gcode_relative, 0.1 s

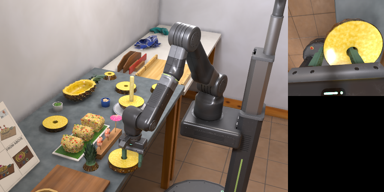R 283 483 884, 0 0 -100, 100 -1 0, 60. Base. Camera -130 1545 1807, 29 -83 -47, -93 -35 4

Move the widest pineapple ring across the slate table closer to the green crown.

G91 G1 X0.0 Y-1.3 Z-5.0 A0.0 B0.0 C0.0 S50.0
